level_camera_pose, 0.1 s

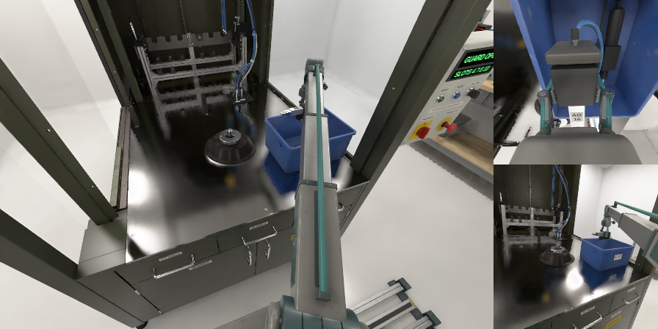R 311 568 1020, 0 100 0, 36 0 -93, 53. Camera 801, 0 69 73, 100 0 0
R578642505500600500536500407053

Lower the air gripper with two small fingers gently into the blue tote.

R578654505500600500536500407041
